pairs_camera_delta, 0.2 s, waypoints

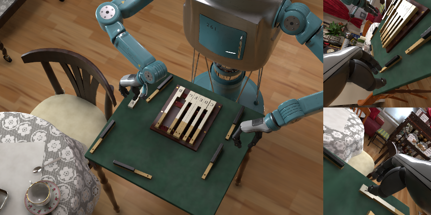R -125 -46 1779, -2 58 81, -87 -41 27, 22, tips 15 28 125, 21 65 126, 4 65 125. L 302 132 1617, -14 77 63, 98 20 -3, 22, tips 15 -28 124, 21 -66 125, 5 -65 125. Base. Camera 2406, -4 -49 -87

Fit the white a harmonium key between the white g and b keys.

R: position x=+1 y=-1 z=+0 rotation rx=-0.1 ry=-0.1 rz=+0.0 grip=-1 thumb thumb_x=+1 thumb_y=+1 thumb_z=-1 index index_x=+0 index_y=+0 index_z=-1 middle middle_x=+0 middle_y=+0 middle_z=+0 | L: position x=+0 y=-1 z=+0 rotation rx=-0.1 ry=+0.0 rz=+0.0 grip=-1 thumb thumb_x=+0 thumb_y=+0 thumb_z=+0 index index_x=+0 index_y=+0 index_z=+0 middle middle_x=+0 middle_y=+0 middle_z=+0 | base forward=-49 left=-1 turn_left=+0.1
